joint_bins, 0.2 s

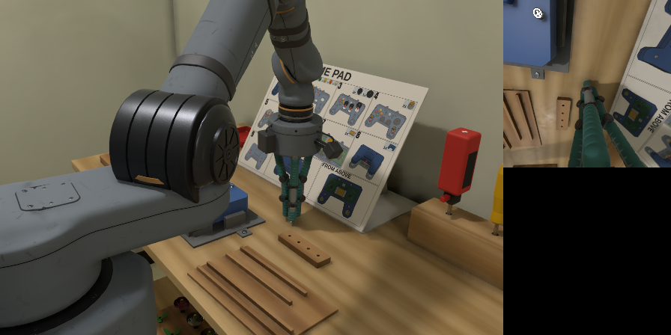R joints 23 -36 49 93 -12 45 -122, 608 31 22, 1 0 -100, 84 55 0, 8. Torso joints 695. Base. Camera -113 -379 486, 75 53 -41, 58 -82 0

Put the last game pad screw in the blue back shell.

127 129 115 129 124 142 124 12 128 128 128 128
